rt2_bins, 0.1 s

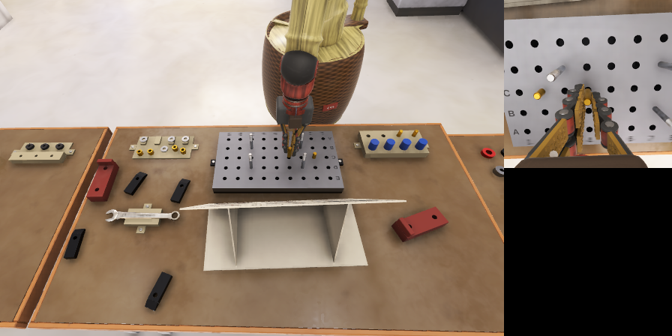R 381 -245 81, 0 0 -100, -33 -95 0, 9. Base. Camera 858 -497 709, -57 15 -81, 31 95 -4

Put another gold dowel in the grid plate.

0 128 128 126 128 128 128 242 128 128 128
